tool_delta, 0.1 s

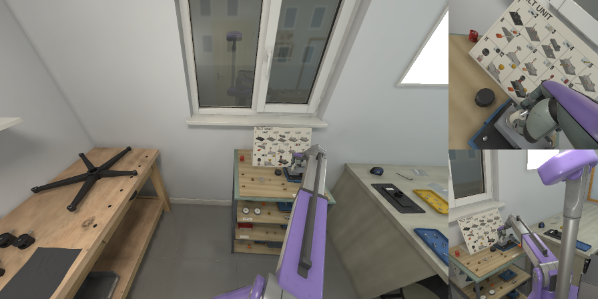R 479 695 763, -2 100 0, -12 0 99, 14, tips 16 31 122, 24 60 122, 7 60 123, -8 28 64, -17 31 56. Base. Camera 798, 0 59 81, 100 0 0

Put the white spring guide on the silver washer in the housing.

R500500501500500500501t500500500i500500500m500501500r500500499l500500501 B500500500
